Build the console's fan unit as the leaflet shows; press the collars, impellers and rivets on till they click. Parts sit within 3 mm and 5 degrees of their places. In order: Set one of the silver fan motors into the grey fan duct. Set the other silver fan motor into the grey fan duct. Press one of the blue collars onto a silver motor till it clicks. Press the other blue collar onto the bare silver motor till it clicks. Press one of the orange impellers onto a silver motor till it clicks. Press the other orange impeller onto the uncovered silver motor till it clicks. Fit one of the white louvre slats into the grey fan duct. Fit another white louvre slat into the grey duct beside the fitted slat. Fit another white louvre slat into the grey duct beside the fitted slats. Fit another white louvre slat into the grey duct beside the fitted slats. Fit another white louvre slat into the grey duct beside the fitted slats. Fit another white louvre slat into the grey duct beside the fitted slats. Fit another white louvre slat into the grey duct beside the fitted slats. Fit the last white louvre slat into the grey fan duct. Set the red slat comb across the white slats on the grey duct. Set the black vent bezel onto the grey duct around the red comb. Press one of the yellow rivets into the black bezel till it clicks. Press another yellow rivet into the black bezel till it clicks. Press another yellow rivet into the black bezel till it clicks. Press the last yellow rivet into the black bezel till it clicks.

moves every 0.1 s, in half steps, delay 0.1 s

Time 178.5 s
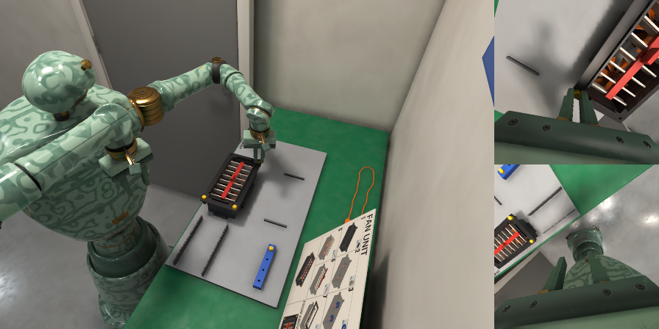C545 R427659389500600500432500426040e386606329 L508707462500600499400500503012e470649524

L500490500
hold
hold
hold
L501502502
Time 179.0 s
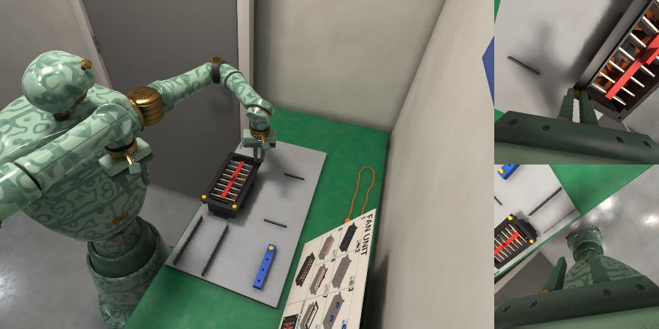C545 R427659389500600500432501426040e386606329 L508706462500600499400500503012e470649524

L501504502
L498504501
L498500501500500500510
L498498501500500500508
L498496501
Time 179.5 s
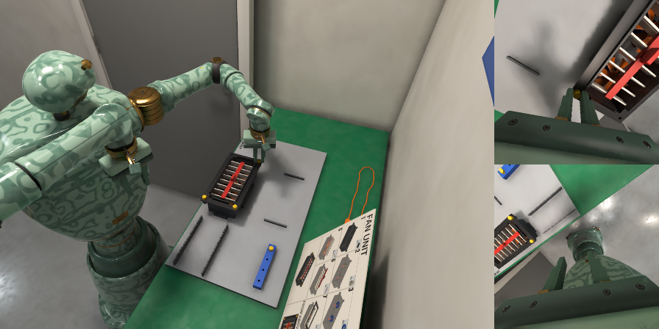C545 R427659389500600500432500426040e386606329 L509707463500600499400500503022e470649524

L499484498
L500472496
L500466481
L502472461500500500505
L506482430
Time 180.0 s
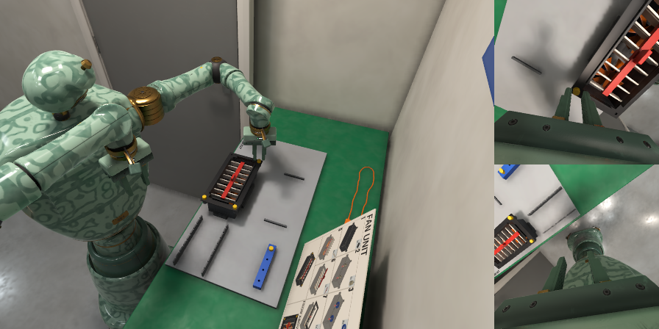C545 R427659389500600500432501426040e386606329 L509702461500600499400500502020e471648524

L510492405
L510496390
L511498388
L509498389
L509500389e545496402
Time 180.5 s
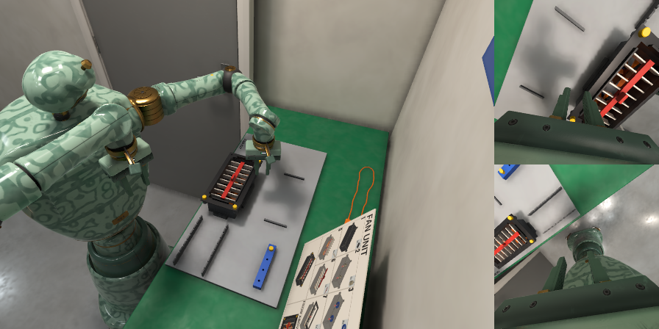C545 R427659389500600500432500426040e386606329 L511699438500600500400500503025e485649505

L511500388
L511500388
L512502389
L510506390
L509516393
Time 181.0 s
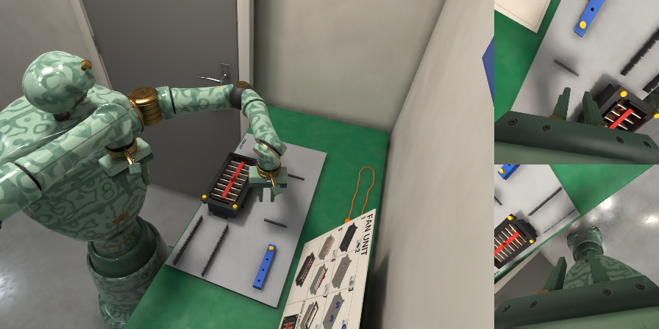C545 R427659389500600500432500426040e386606329 L514700409500600500400500502025e494648479

L510524398
L509534412
L508544429
L506554452
L504556469
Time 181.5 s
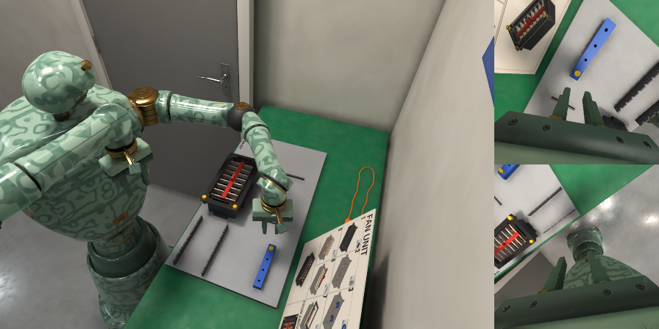C545 R427659389500600500432500426040e386606329 L516706384500600500400500502025e494652453

L502546487
L501530497
L501514502
hold
hold
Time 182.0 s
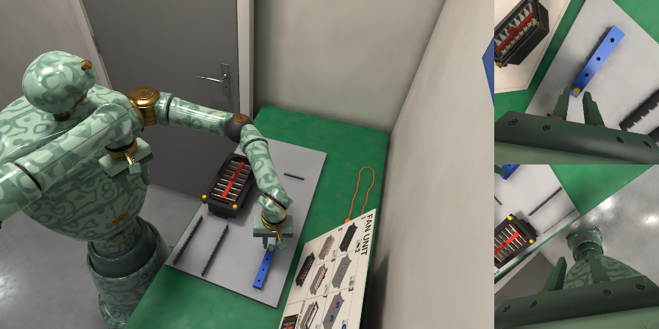C545 R427659389500600500432501426040e386606329 L516716380500600499400500503025e493657449

hold
L500508500500502500500
L500518500
L498518501
L498510501
hold
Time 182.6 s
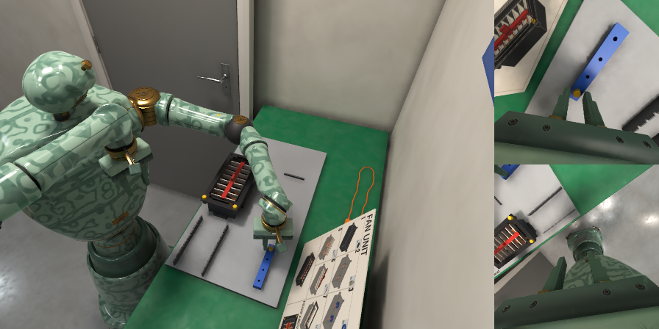C545 R427659389500600500432501426040e386606329 L517719380500600499400500503025e492659449

hold
L500500500500500500475
hold
hold
hold
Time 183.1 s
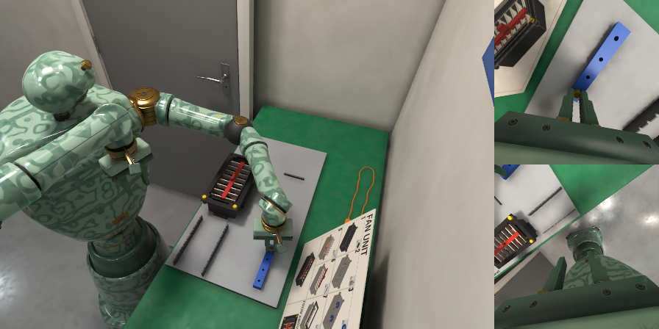C545 R427659389500600500432501426040e386606329 L517720380500600499400500503012e492659448

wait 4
L497500499
hold
hold
L498500501
hold
L498498501
L498484501
L498464501
L499438503
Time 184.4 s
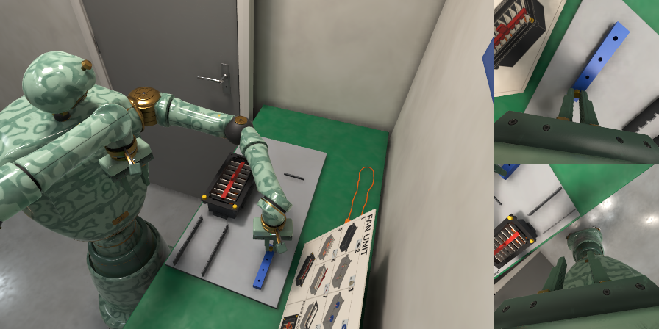C545 R427659389500600500432501426040e386606329 L516719380500600499400500503012e493659449

L497422507
L493420519
L488428533
L480444552
L474458568
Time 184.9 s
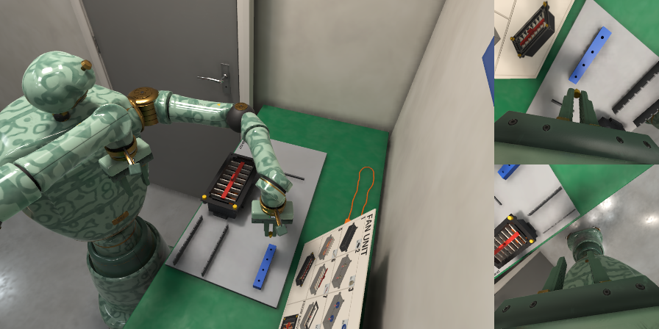C545 R427659389500600500432501426040e386606329 L515702384501600499400501503012e494649454

L470474584
L465486596
L462496603
L461500604
L461500604
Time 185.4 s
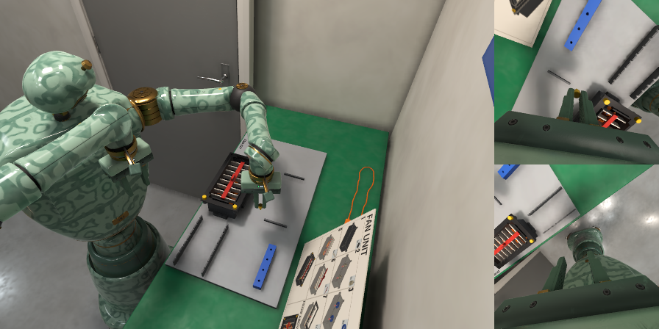C545 R427659389500600500432501426040e386606329 L507696406501600499400501503012e495646477

L461500604
L462500603
L462500603
L462500603
L461502604
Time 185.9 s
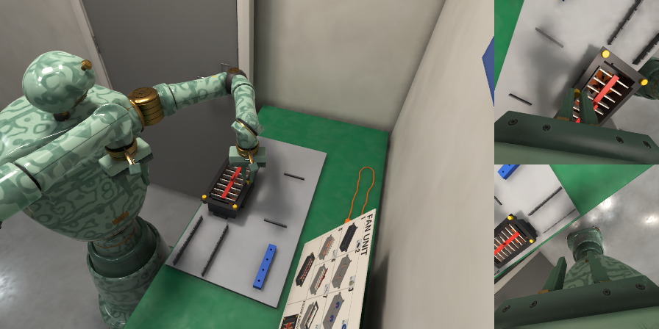C545 R427659389500600500432501426040e386606329 L497696432501600499400501503012e486647504

L461502604
L462504606
L462506603
L464510597
L470516582
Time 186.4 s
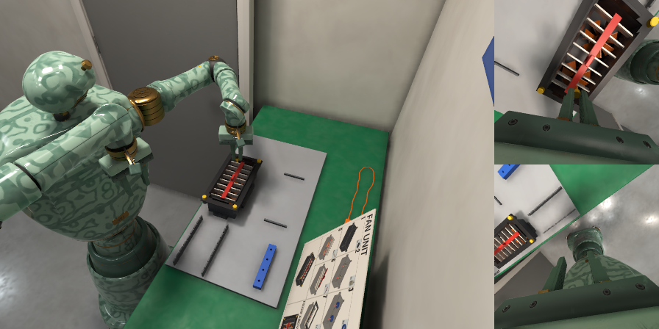C545 R427659389500600500432501426040e386606329 L488697458501600499400501503012e466648528

L477520566
L485520540
L493520519
L499512506
hold
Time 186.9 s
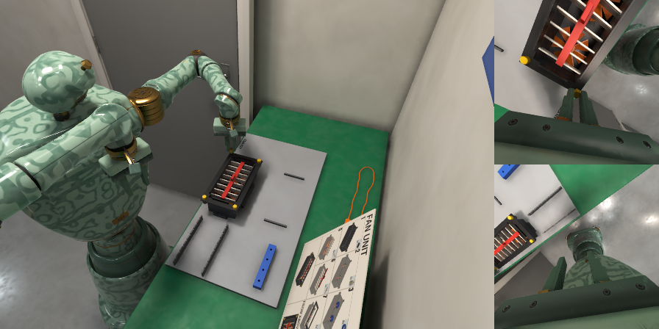C545 R427659389500600500432501426040e386606329 L483702472500600499400500503012e451648538

L500500500500498500500
hold
hold
L498502501
L498506501
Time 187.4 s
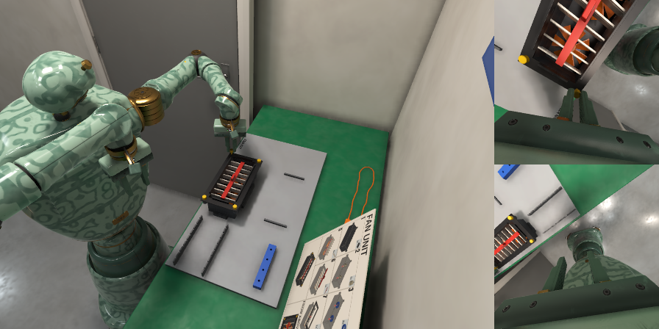C545 R427659389500600500432501426040e386606329 L483703472500600499400500503012e451648538

L498508501
L500506500
L499504498
hold
L500500500
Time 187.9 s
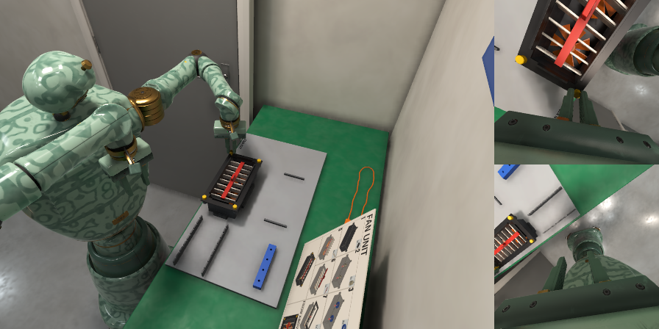C545 R427659389500600500432501426040e386606329 L483705472500600499400500503012e451648538

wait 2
L498500501
L498502501
hold
L500504500
L500506500
hold
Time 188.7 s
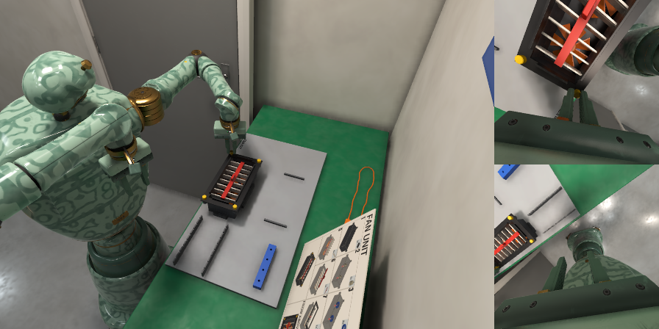C545 R427659389501600500432501426040e386606329 L483705473500600499400500503012e451648538

L499504498
hold
hold
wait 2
L498506501
L498514501
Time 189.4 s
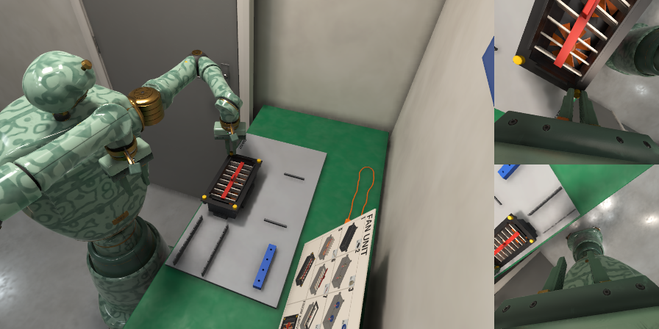C545 R427659389500600500432501426040e386606329 L483706472500600499400500503012e451648538

L500516500
L500518500
L500522500
R503500501 L498526501501500502500
hold
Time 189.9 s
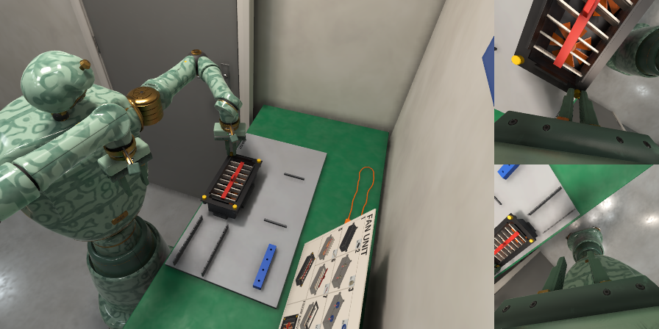C545 R427659389501600500432501426040e386606329 L483707472501600499400501502012e451648538

hold
L498518501
L498510501
L498504501
L498496501
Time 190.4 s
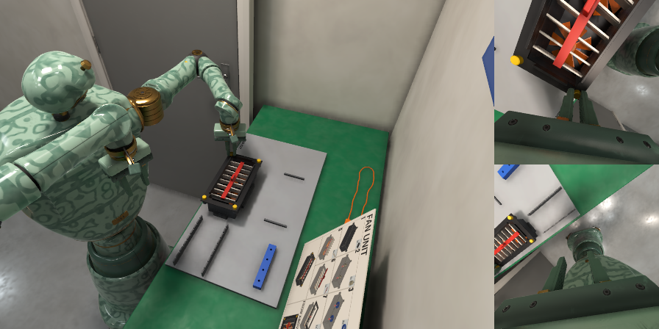C545 R427659389500600500432501426040e386606329 L483707472500600500400500502012e451648538

L498492501
L500490500
hold
hold
L498496501
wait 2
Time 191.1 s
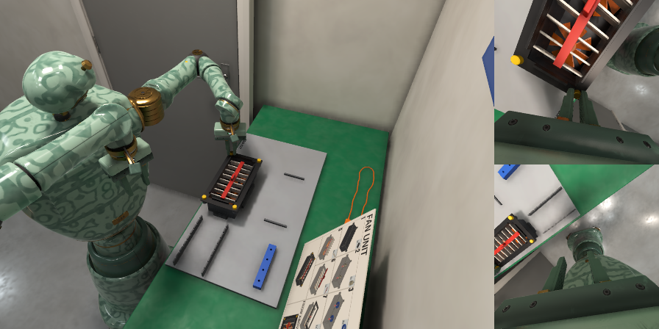C545 R427659389500600500432501426040e386606329 L483706472500600500400500502012e451648538

L498502501
L498506501
hold
L500500500500500500510
L499498498500500500508
